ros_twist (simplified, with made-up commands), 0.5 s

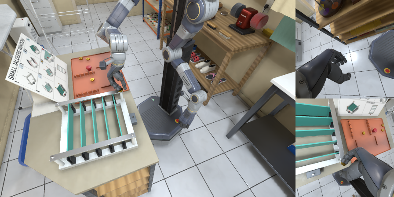R 436 83 1000, -14 43 -89, 32 -83 -46, 27, tips 15 25 125, 24 66 125, 7 68 125, -10 40 66, -21 39 60. L 150 348 706, -42 0 -91, -91 0 42, 38, tips 15 -20 124, 21 -73 125, 4 -74 125, -12 -74 122, -28 -76 110. Base. Camera 693 568 1547, -43 -48 -77, -75 66 1

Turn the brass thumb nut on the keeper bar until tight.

right_twist: {linear: {x: 0.010, y: 0.001, z: -0.001}, angular: {x: 0.00, y: 0.00, z: -0.68}}
right_gripper: {position: 0.039}
right_thumb: {thumb_x: 0.000, thumb_y: 0.000, thumb_z: 0.000}
right_index: {index_x: 0.000, index_y: 0.005, index_z: 0.001}
right_middle: {middle_x: -0.001, middle_y: 0.003, middle_z: 0.002}
right_ring: {ring_x: 0.000, ring_y: 0.000, ring_z: 0.000}
right_little: {little_x: 0.000, little_y: 0.000, little_z: 0.000}
left_twist: {linear: {x: 0.000, y: -0.001, z: 0.000}, angular: {x: 0.00, y: 0.00, z: 0.00}}
left_gripper: {position: 0.039}
left_thumb: {thumb_x: 0.000, thumb_y: 0.000, thumb_z: 0.000}
left_index: {index_x: 0.000, index_y: 0.000, index_z: 0.000}
left_middle: {middle_x: 0.000, middle_y: 0.000, middle_z: 0.000}
left_ring: {ring_x: 0.000, ring_y: 0.000, ring_z: 0.000}
left_little: {little_x: 0.000, little_y: 0.000, little_z: 0.000}
cmd_vel: {linear: {x: 0.000, y: 0.000}, angular: {z: 0.000}}
